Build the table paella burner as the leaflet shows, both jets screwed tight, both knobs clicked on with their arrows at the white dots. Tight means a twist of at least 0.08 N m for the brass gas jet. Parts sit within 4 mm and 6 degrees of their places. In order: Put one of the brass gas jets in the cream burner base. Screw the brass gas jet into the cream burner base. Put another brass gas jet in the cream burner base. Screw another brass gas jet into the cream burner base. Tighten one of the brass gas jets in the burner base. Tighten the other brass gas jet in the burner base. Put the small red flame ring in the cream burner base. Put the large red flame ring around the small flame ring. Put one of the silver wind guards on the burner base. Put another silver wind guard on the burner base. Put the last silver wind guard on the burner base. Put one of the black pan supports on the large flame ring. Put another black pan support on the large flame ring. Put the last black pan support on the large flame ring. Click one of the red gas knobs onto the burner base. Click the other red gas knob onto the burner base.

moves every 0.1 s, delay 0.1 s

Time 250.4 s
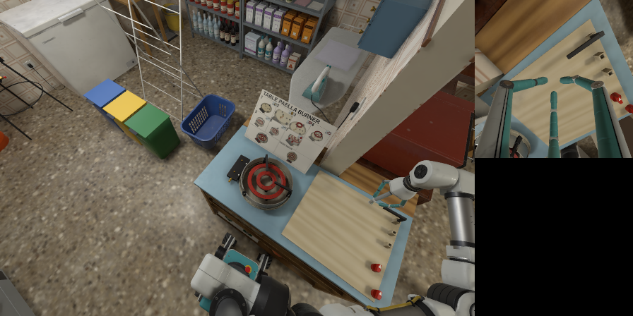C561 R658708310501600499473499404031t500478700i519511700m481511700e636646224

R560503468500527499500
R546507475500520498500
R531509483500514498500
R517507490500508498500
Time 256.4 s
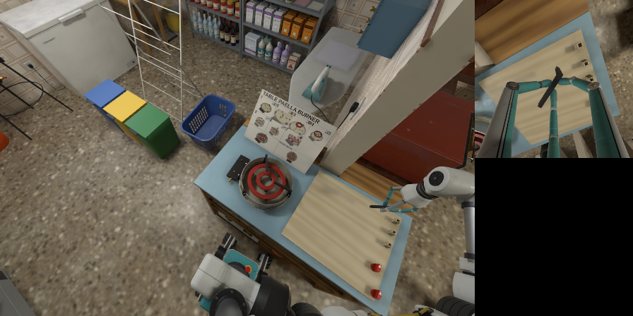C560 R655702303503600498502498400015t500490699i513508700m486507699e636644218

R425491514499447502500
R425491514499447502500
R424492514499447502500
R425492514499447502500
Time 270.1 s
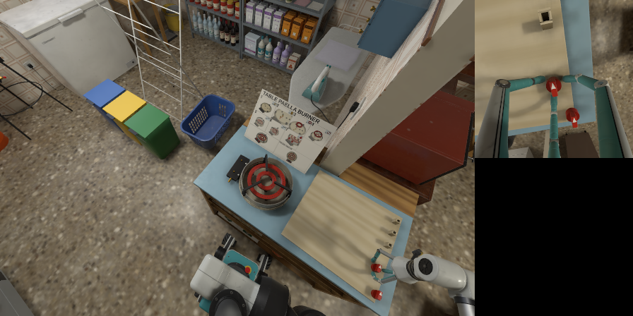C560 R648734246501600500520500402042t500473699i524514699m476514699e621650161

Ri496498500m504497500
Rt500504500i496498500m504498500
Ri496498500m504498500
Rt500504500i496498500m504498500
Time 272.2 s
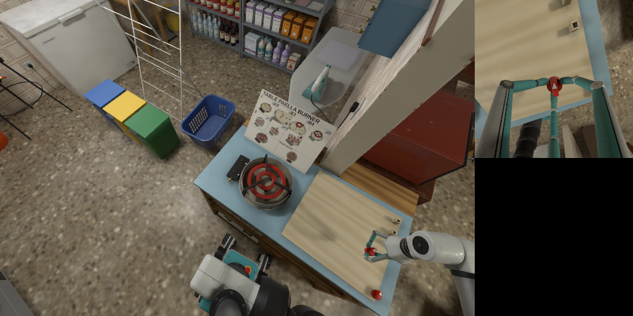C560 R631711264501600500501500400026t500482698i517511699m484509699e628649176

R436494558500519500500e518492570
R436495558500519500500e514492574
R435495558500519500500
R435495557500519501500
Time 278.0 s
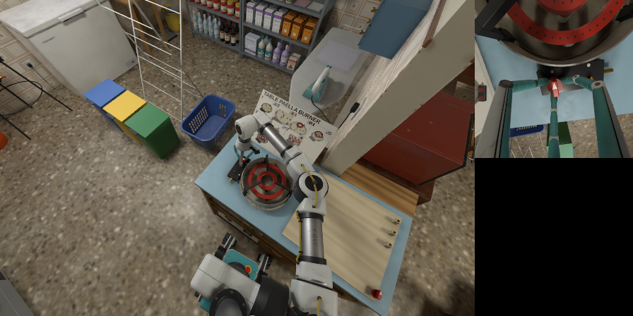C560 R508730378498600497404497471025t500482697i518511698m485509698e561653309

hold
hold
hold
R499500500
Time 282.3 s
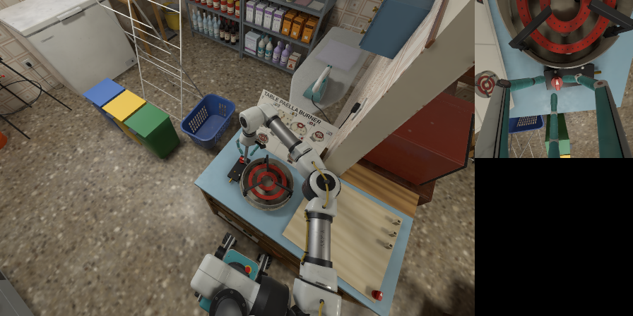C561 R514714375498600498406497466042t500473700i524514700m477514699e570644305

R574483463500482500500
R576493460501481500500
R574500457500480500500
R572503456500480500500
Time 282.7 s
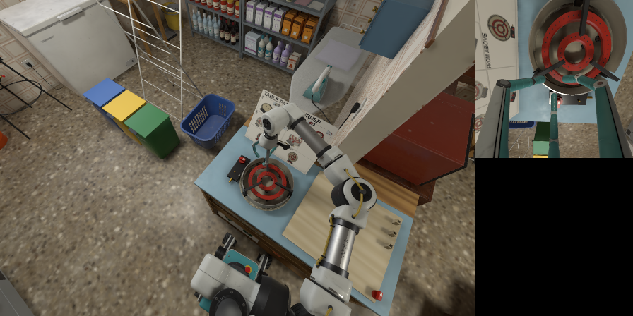C561 R536707365498600498414497449042t500473700i524514700m477514699e592640295

R570504454500481500500
R568505452500481500500
R565505450500481500500
R563505448500481500500
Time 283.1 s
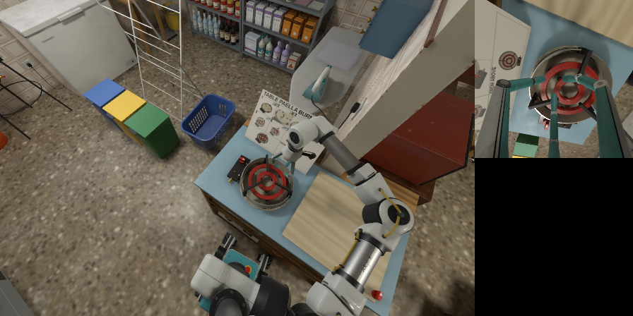C561 R559708351498600499427498432042t500473700i524514700m477514699e612642278

R561504447500480500500
R560504445500480500500
R558504443500481499500
R556504441500481499500
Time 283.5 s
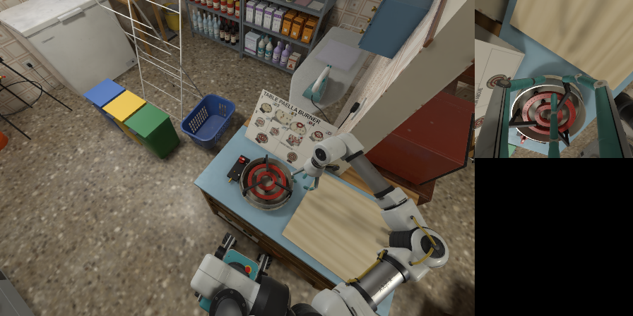C561 R579710334497600500443498418042t500473700i524513700m477514699e626645258

R554504439500481499500e526504425
R552504437500481500500e521503422
R550505435500481500500
R547504434500480500500
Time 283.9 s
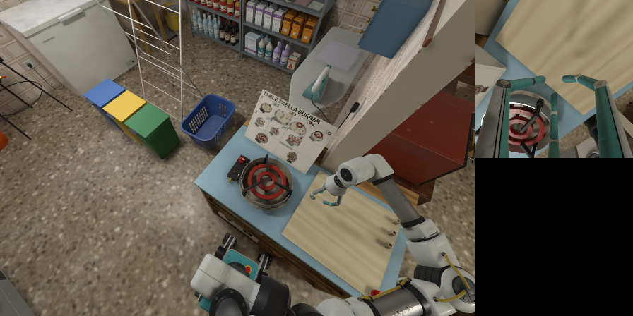C561 R597712315498600500462499408042t500473700i524513700m477514699e635646235

R545504432500480500500
R544504431500480500500
R542504428500481500500
R540504426500481499500
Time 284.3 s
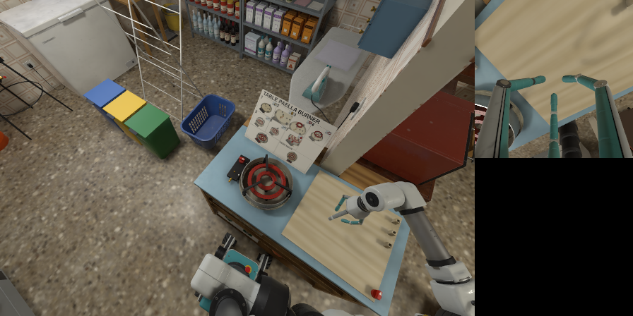C561 R611714294498600500483500401042t500473700i524514700m477514699e637648208

R538504424500481499500
R536504423500481499500
R534504421500480500500
R532504419500480500500e462502420
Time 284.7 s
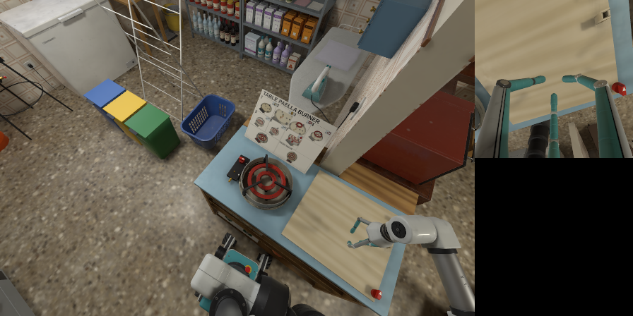C560 R624716270498600501504501400042t500473700i524514700m477514699e631650181

R531504417500480500500e456503424
R528505417500481499500e452506429
R524507421500482499500
R519509429500484499500
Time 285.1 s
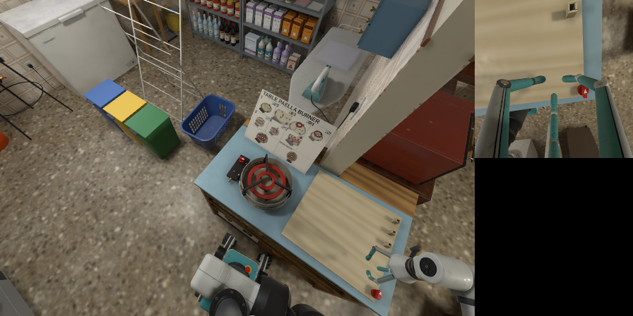C560 R634717245498600501525502403042t500473700i524513700m477514699e617650157

R514512445500488500500
R509512462499492500500
R505509479
hold
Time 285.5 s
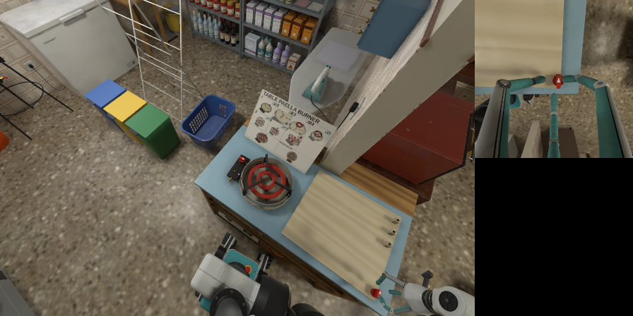C560 R640721226498600501539502408042t500473700i524514700m477514699e605651144

hold
hold
hold
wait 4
R498498501
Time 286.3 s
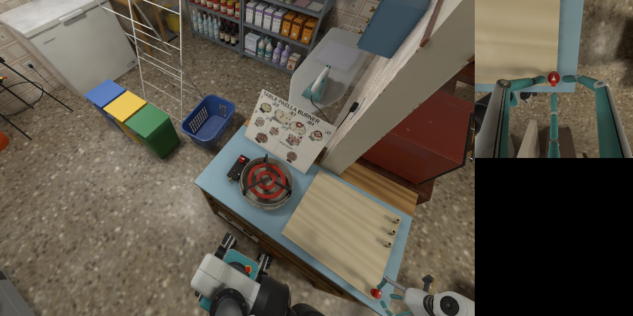C560 R641723223498600500541501409042t500473700i524514700m477514699e604651142

hold
hold
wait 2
R498502500500501498500
R497505500
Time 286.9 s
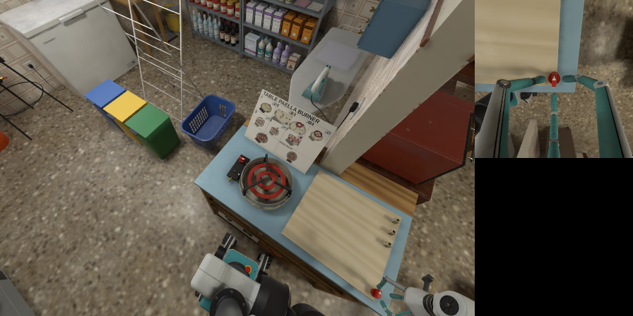C560 R641723223498600500541501409042t500473700i524514700m477514699e604651142

R497513500500502498500
R497519500
R498524500500501499500e499502499
R499525500e500503500
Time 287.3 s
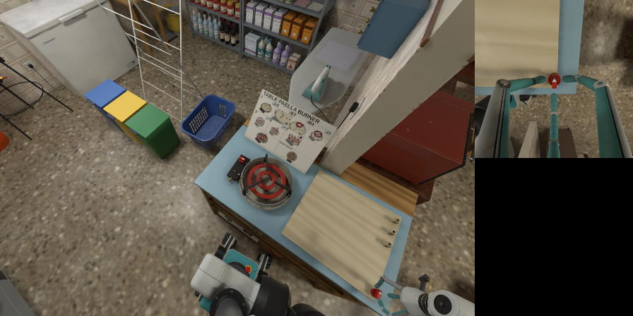C560 R640726223500600500539500408042t500473700i524514700m477514699e604651142

R499520500
R499514500
R499508500
hold
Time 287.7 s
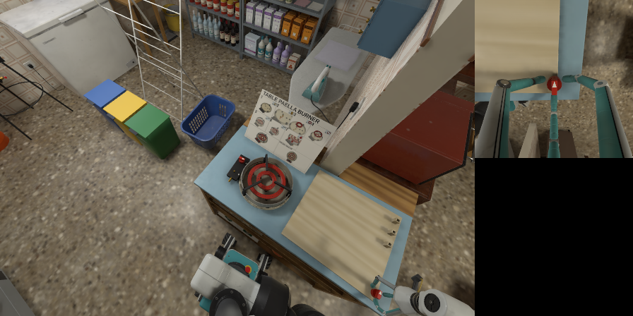C560 R640733223500600500539500408042t500473700i524514700m477514699e604651142

hold
hold
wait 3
R498498499t500505500i495498500m504498500
hold
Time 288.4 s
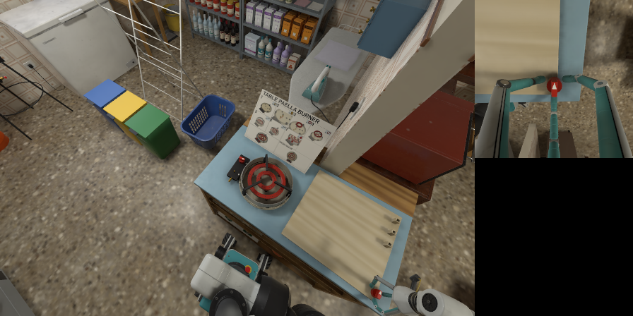C560 R640734223500600500539500408041t500473700i524513700m477514699e604651142

R499498499t500505500i495497500m504498500
Rt500505500i496497500m503497500
Rt500505500i495497500m503497500
Rt500501500i498499500m501499500
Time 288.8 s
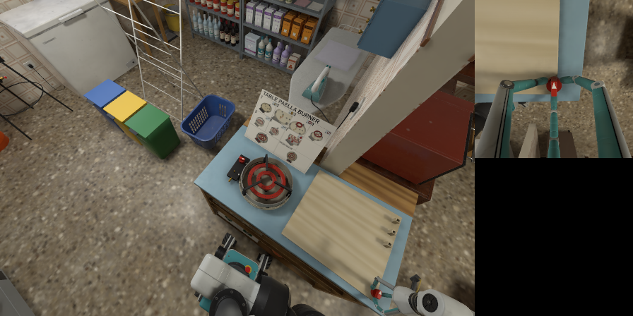C560 R640734223500600500539500408030t500479700i519511700m481511699e603651142

Rt500510496i486492494m513493495
Rt500520492i474485488m526486489
Rt500528489i466480483m535481484
Rt500526490
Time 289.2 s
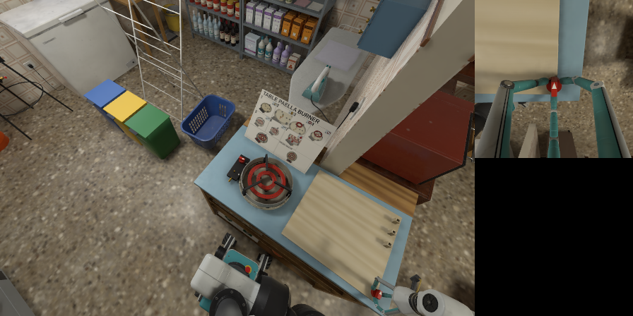C560 R640734223500600500539500408027t500481698i517511699m482510699e603651142

Ri467479484
Rm533482485
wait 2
R498493500
R498487501
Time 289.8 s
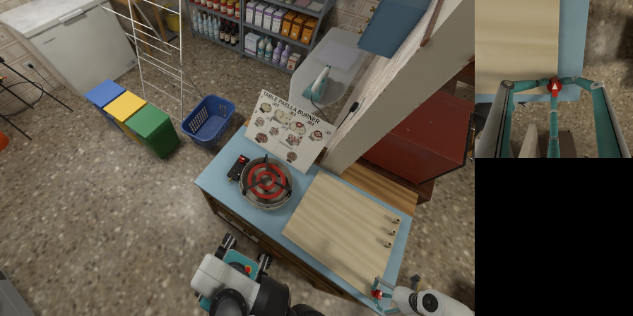C560 R640734223500600500539500408026t500482698i517511699m482510699e603651142

R497480506500501500500
R496475514500503500500t500524491m534483485
R495477532500506500500
R491482549500509500500e533502534
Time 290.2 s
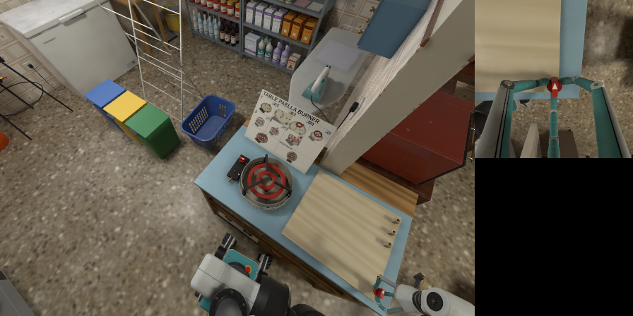C560 R640728226500600500537500407026t500482698i517511699m483510699e604651143

R487487567500512500500e544501550
R483489579500514500500e549501562
R479489585500515500500
R476490585500516500500
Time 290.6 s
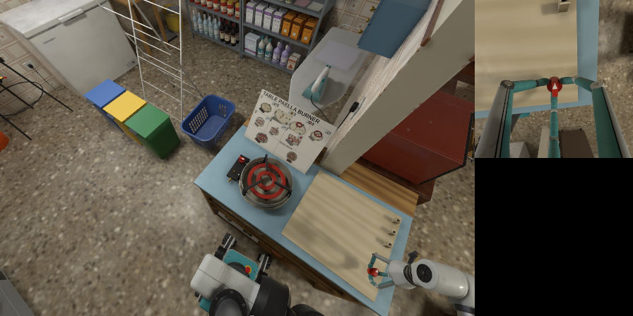C560 R636724246500600500525500403026t500482698i517510699m483510699e617650156

R472490583501516500500
R469490580501517500500
R466490577501517500500e525495576
R464490574500517500500m534484485e519494577
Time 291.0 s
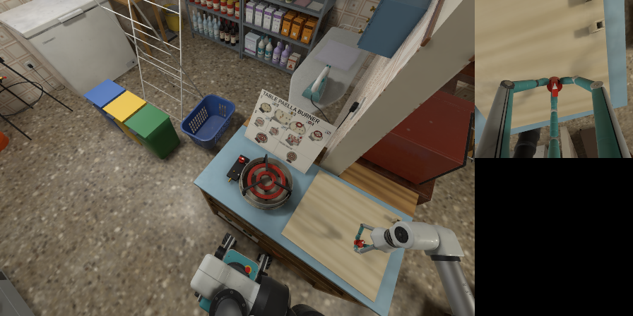C560 R629721273500600500507500400026t500482698i517510699m483510699e631650181

R462489572500517499500
R459489569500516499500
R455490566501516500500
R453490563501516500500
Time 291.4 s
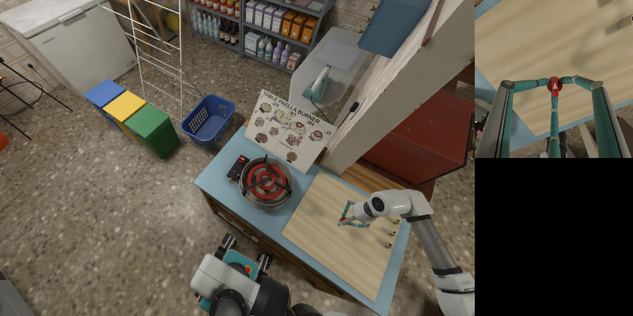C560 R617718295501600499489499401026t500483698i518510699m484511699e636648206

R450490560501517500500
R447490558501517500500
R444490555501517500500t500523492i464481483m532482485e485492567
R442489552501516500500e481493566
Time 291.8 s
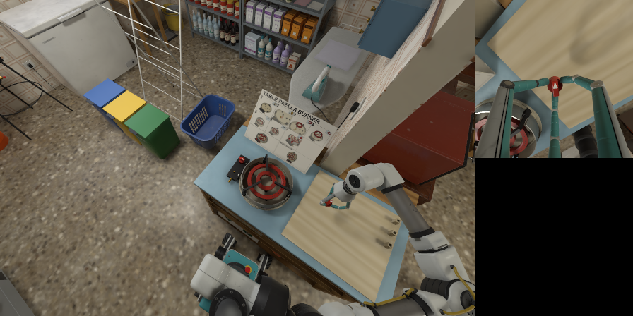C561 R602716315500600500471500404026t500483698i519510699m485512698e635647230

R439489549501516500500e476492566
R436490546500516500500
R433490544500517500500
R431490541501517500500
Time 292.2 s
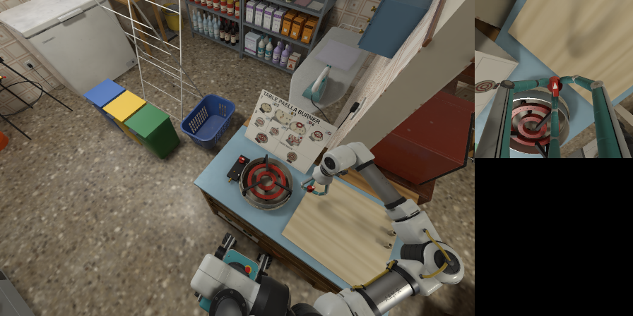C561 R584713331500600499454500411026t500483698i519510699m484512698e629644252

R428490538501517500500i463482483m531481485
R425490535501516500500
R422490532501516500500
R419490530500516500500
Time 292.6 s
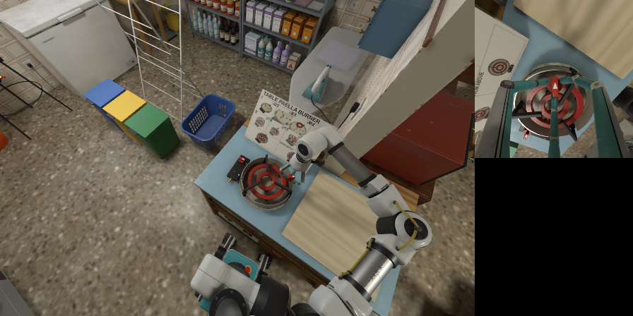C561 R561710344501600499438500421026t500483698i518511699m484511699e617643272

R417490527500517500500
R414490525501517500500
R411490522501517500500e437491543
R409491518501516501500e433491540
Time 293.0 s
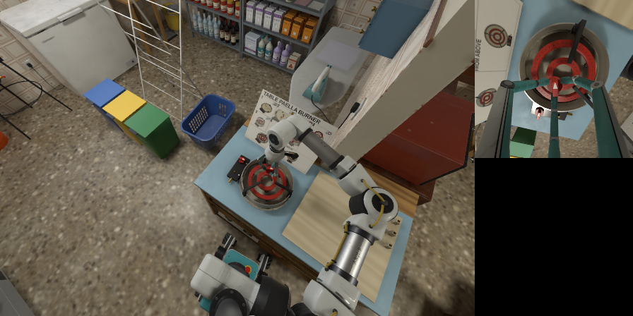C561 R536707353501600499425500434026t500483698i518511699m484511699e600640289

R410496515501516501500t501522493m533482485
R414503512501515500500
R427516508501512500500
R443529505501509500500i463481482m533483485
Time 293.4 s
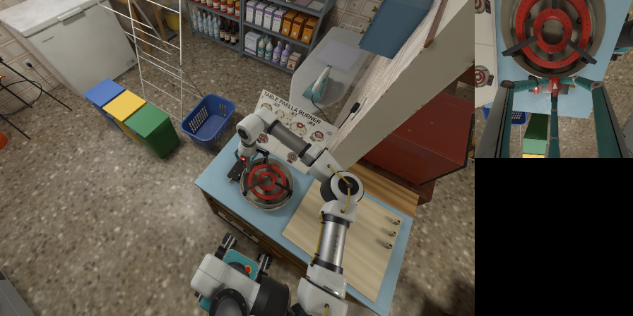C561 R508707358501600499415500448026t500482698i518510699m484511699e579638301

R464538503
R481541501500503501500
R491534500
R497525499
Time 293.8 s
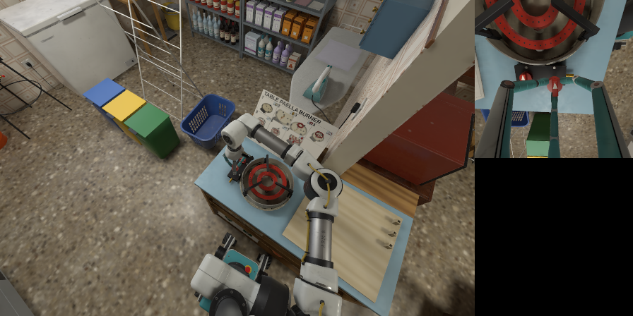C561 R497718360500600499411500454026t500482698i518510699m484511699e568643305

R498514499
R499507499501500500500
R499502499
hold
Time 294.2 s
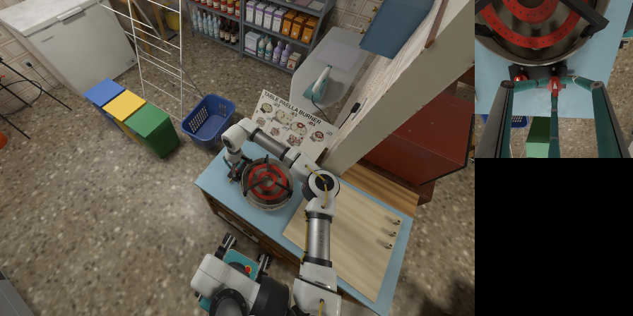C561 R497724360500600499411500454026t500482698i518510699m484511699e568647306

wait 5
R500499498
hold
hold
hold
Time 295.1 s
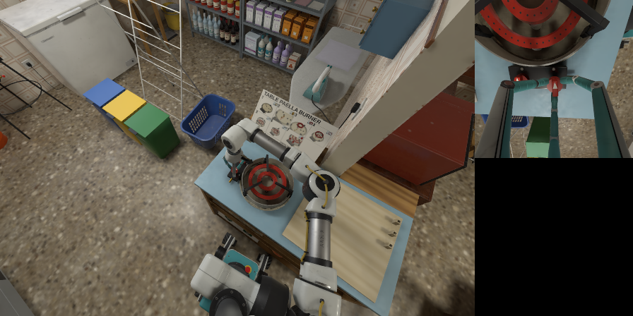C561 R497724359500600500411500454026t500482698i518510699m484511699e568647306

hold
R499500500499501500500
R499500501498503501500
R500502501498505502500
R500504502498506502500
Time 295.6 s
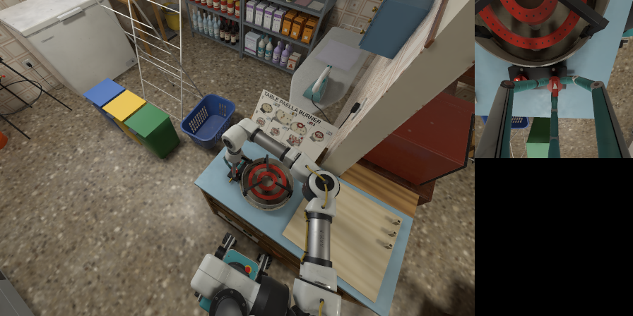C561 R497724360500600499411499455026t500482698i518510699m484511699e568647306

R500505501498505501500t501521493i462482482
R500506501
R499507500
R499507500
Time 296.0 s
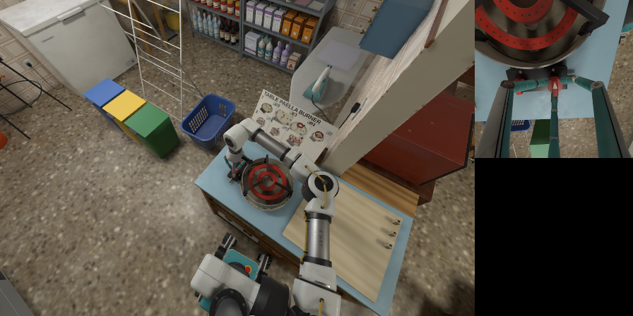C561 R497726360498600497408497460026t500482698i518511699m484511699e568649306

R499507499
R499507499
R499507499
R499507499
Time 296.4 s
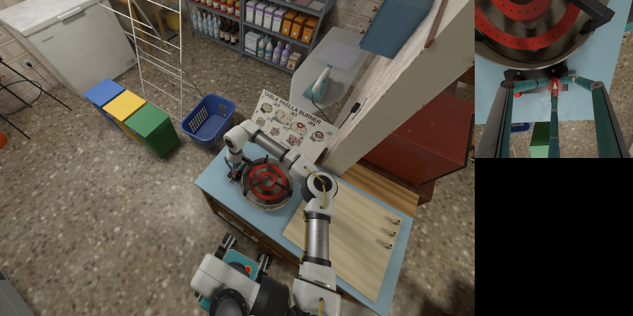C561 R497728360498600497408497460026t500482698i518511699m484511699e567650306

R499507499
R499507499
R499508499
R499510499
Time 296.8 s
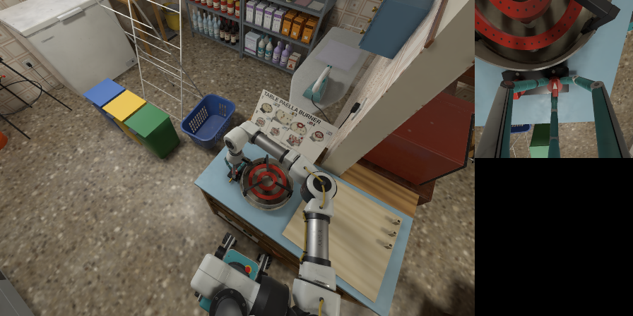C561 R497730360498600497408497460026t500482698i518510699m484511698e567651306

R499512500t501521494i462482482
R499514500
R499516499499500500500t500525490i466480484m531481485
R499517499
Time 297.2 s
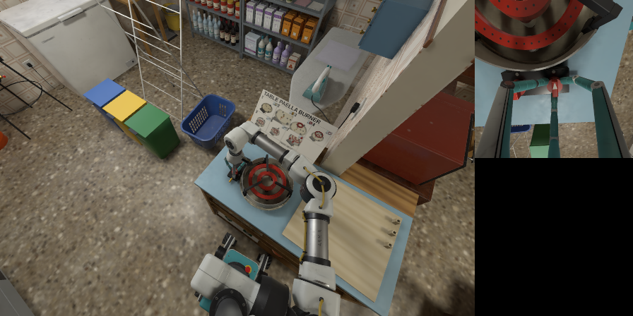C561 R497731361498600497408497460026t500482698i518510699m484510698e567652307

R499500500500500500500
hold
hold
hold
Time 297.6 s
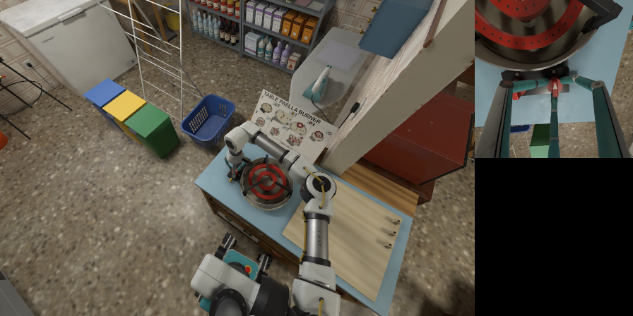C561 R497730361497600497408496460026t500482697i518510699m484510697e567652307

hold
hold
R499499499
R499498499
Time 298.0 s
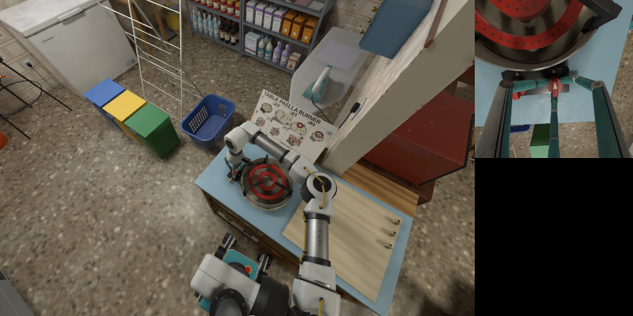C561 R497730360497600497408496460026t500482697i518510699m484510698e567652306

R499497499
R499496499
hold
hold
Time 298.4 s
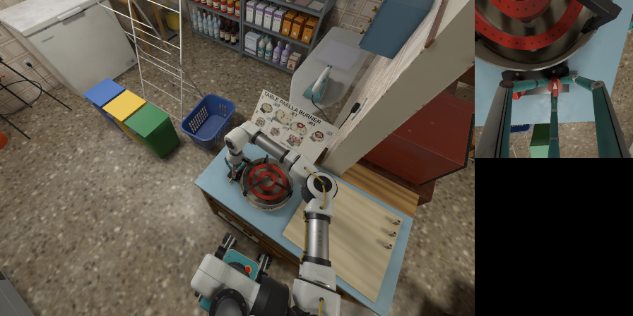C561 R497730360497600497408496460026t500482697i518510699m484510698e568652306

hold
hold
hold
hold
hold
R499499499
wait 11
Rt500520494i472484489m525485490
R499498499t500508498i489494497m510494497
R499496499t500499500i501500500m499500500
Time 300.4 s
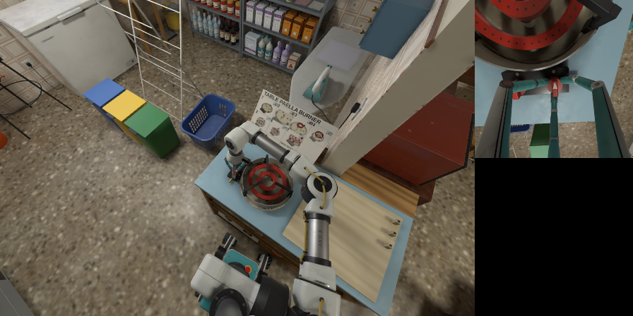C561 R497730360497600497408496460026t500482697i518510699m484510698e568652306

Ri501501500m499501500
Rt500499500i501501500m499501500
Rt500499500i501501500m499501500
Rt500498499i502501499m498501499
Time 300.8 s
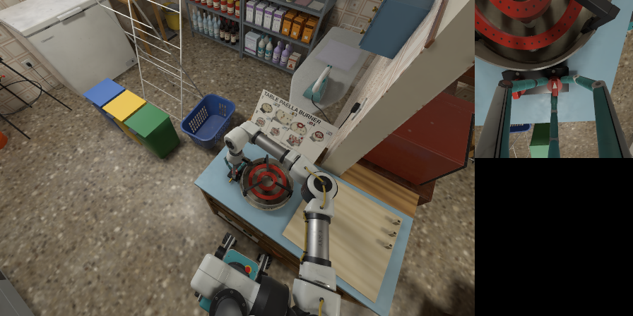C561 R497730360497600497408496460031t500480698i520511699m481512699e568651306

hold
Ri501501500m499500500
Rt500498501i502501501m498501501
Rt500497502m498501501
Rt500496502m498501501
hold
R499494500m499500501
R500487499
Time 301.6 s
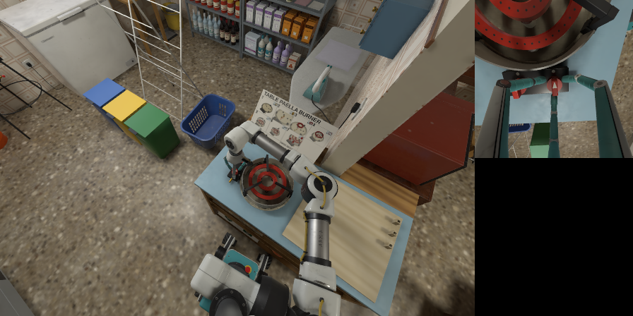C561 R497729360497600497408496460040t500474699i523513700m477514699e568651306

R501473497t500499500m499500500
R502459492
R506444478500500499500
R510433463501500498500
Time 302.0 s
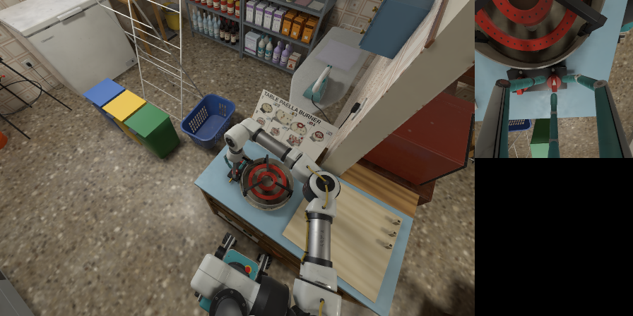C561 R498723359497600497408496460041t500473699i523513700m476514699e569648305

R513431449
R515435442502500498500
R513449448
R510464461
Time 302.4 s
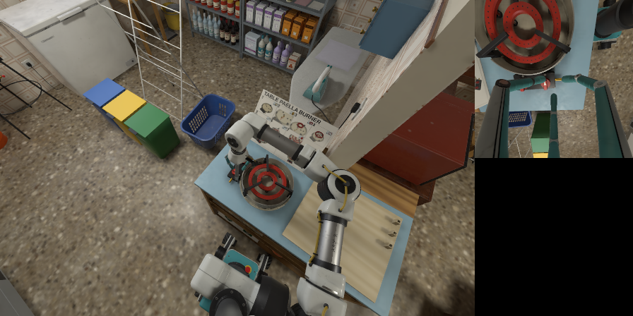C561 R501702346499600499408499460042t500473699i523513700m476514699e578635301

R506480476
R502490489499500499500
hold
hold
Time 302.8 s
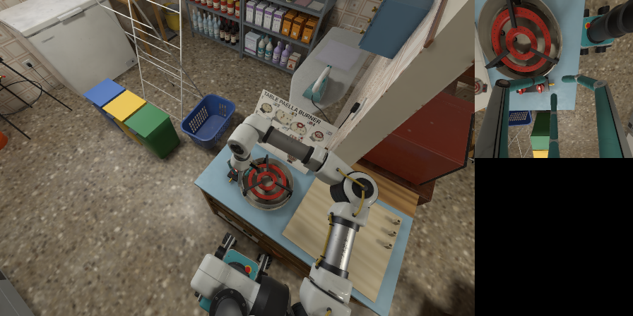C561 R504693337500600500408500460042t500473699i523513700m476514699e583630298

R498499499
hold
hold
hold
